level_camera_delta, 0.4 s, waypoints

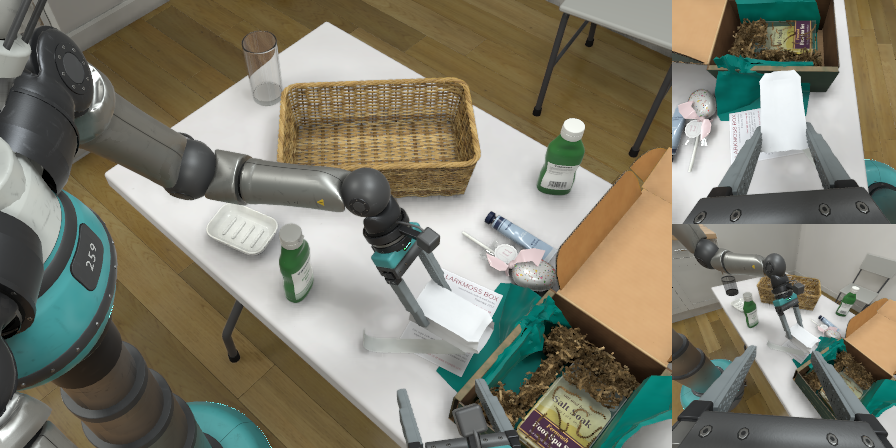R 90 743 299, -10 55 83, 99 1 12, 80. L 110 926 523, 44 84 -32, -59 1 -81, 56. Camera 1029, -4 80 59, 100 4 0

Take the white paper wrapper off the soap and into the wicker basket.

R500500501 L489454498500525500490
